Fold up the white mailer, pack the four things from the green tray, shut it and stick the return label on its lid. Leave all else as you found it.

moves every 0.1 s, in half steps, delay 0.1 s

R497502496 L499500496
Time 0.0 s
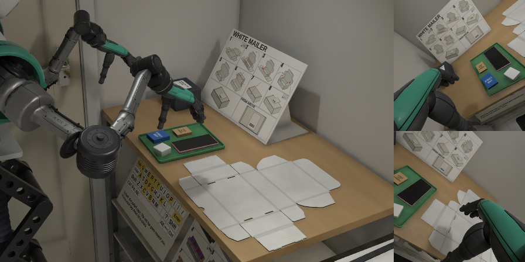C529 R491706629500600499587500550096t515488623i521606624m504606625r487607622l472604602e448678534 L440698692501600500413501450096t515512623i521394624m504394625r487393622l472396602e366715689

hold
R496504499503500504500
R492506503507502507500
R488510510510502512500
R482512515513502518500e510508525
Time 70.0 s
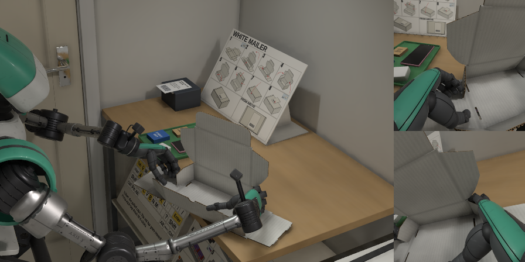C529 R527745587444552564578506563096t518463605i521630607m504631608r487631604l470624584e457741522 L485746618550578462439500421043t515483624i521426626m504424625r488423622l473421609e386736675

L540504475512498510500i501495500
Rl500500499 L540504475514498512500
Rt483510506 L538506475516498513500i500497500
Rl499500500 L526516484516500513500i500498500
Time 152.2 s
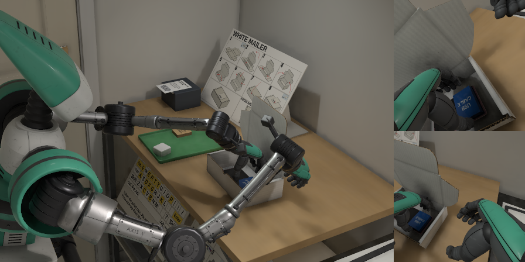C529 R558723582464586535582512556060t515509624i521585625m504585625r487585622l472587609e494719510 L543741617502600501411502455069t515496625i521411626m504411625r488411622l473411609e443712648

L451436561t500501500i499500500m500501500l500499500e483476543
L435460584t500496500i500503500m500502500e463494559
L427476595t500501500i500499500m500499500e452504563
L425478596m500499500e447502560
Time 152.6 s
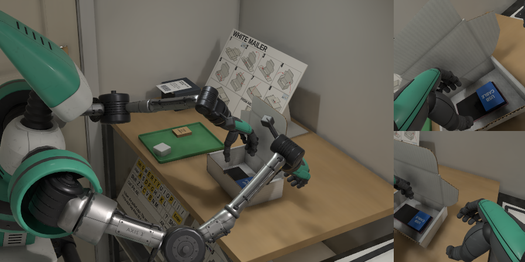C529 R558723582464586536582512556060t515509624i521585625m504585625r487585622l472587609e494719510 L534730628502600501411502455066t515494625i521413626m504413625r487412622l472410609e437710658

L425482596m500499500e445502556
L427486597e442500550
L430492599e439500545
L430500601e436498541
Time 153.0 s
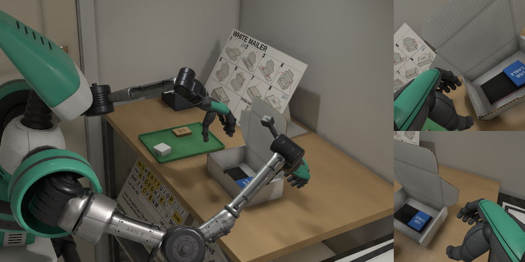C529 R558723582464586535582512556060t515509624i521585625m504585625r487585622l472587609e494719510 L518725649502600501411502455066t515493625i521412626m504412625r487412622l473411609e421711673

L432510605
L438518604
L444528603
L447536604
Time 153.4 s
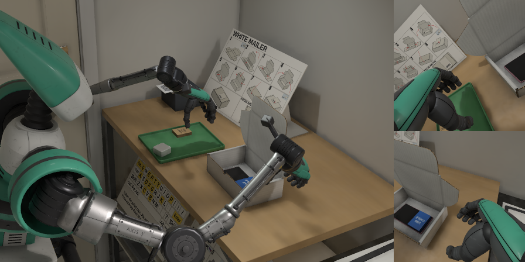C529 R558723582464586535582512556060t515509624i521585625m504585625r487585622l472587609e494719510 L503727673502600501410502455066t515494625i521412626m504412625r487412622l473411609e398711684

L451542604
L454546599
L463540579
L473530557
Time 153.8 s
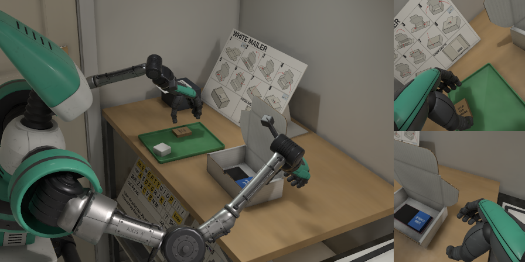C529 R558723582464586535582512556060t515509624i521585625m504585625r487585622l472587609e494719510 L493736695501600501411501455066t515494625i521412626m504412625r487412622l473411609e385711686

L483516531
hold
hold
hold
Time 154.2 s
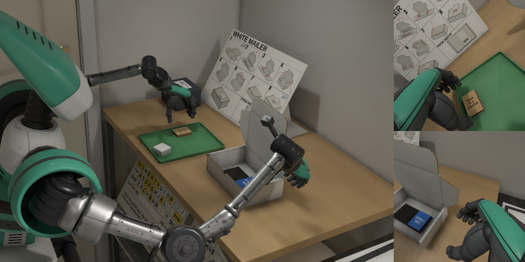C529 R558723582464586535582512556060t515509624i521585625m504585625r487585622l472587609e494719510 L491738700501600501410501455066t515494625i521412626m504412625r487412622l473411609e382710687

hold
hold
L498504500
hold
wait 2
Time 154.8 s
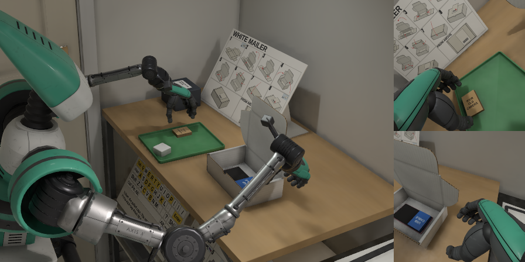C529 R558723582464586535582512556060t515509624i521585625m504585625r487585622l472587609e494719510 L491738700501600501411501455066t515494625i521412626m504412625r487412622l473411609e383710686

L496520503500498500500e514502498
L497538505
L497544505
L496546503
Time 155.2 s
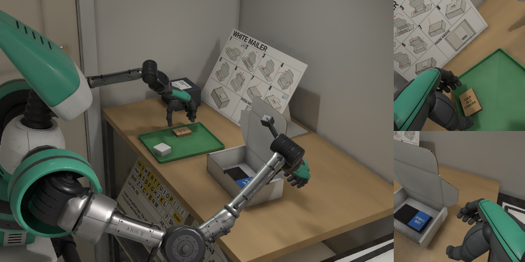C529 R558723582464586535582512556060t515509624i521585625m504585625r487585622l472587609e494719510 L491745700501600501411501455066t515494625i521412626m504412625r487412622l473411609e382711686

L498538500
L498532500
L496522501
L496516501
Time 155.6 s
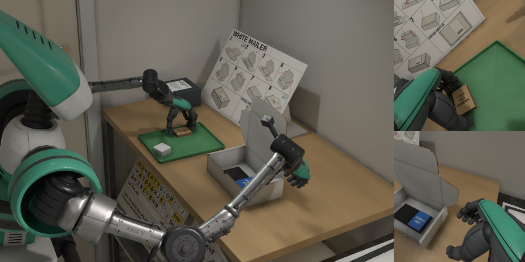C529 R558723582464586535582512556060t515509624i521585625m504585625r487585622l472587609e494719510 L491751700501600501411501455066t515494625i521412626m504412625r487412622l473411609e381712686

L496510501
hold
Lt500499500i500502500m500503500r500503500l500501500
Lt500493500i500508500m500508500r500508500l500507500
Lt500489500i500511500m500512500r500512500l500510500
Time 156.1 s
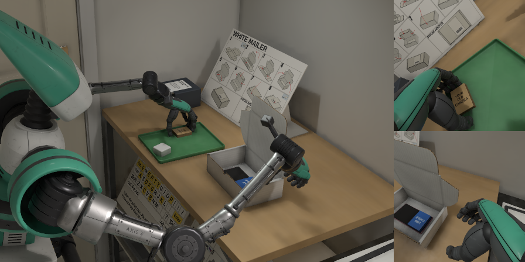C529 R558723582464586535582511556060t515509624i521585625m504585625r487585622l472587609e494719510 L491752700501600501411501455065t515493625i521413626m504414625r487413622l473413610e381713686

Li500511500m500511500r500511500
Lt500489500i500505500m500505500r500505500l499501499
Lt500499500i500501500m500500499r500504500l500504500
Lt501495499i500502499m500501499
